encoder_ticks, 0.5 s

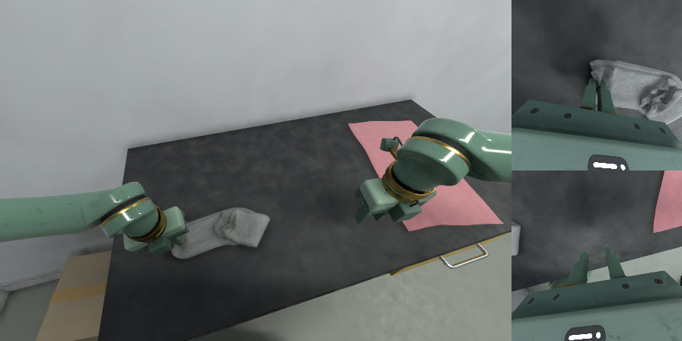R joints 99 62 -102 132 -130 94 33, 378 -241 953, 10 2 -100, 18 -98 0, 32. L joints 71 55 -93 131 -152 90 76, 361 195 856, 15 -8 -99, 39 -91 13, 5. Torso joints 329. Base. Head 0 49. Camera 147 0 1363, 66 0 -75, 0 -100 0
3171,2754,883,3555,567,3118,2422,32,2852,2679,989,3537,313,3070,2917,5,329,0,0,2048,2049,2603

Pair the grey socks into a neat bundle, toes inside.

3171,2754,883,3554,567,3117,2421,32,2872,2664,984,3534,322,3090,2908,2,329,0,0,2048,2050,2603
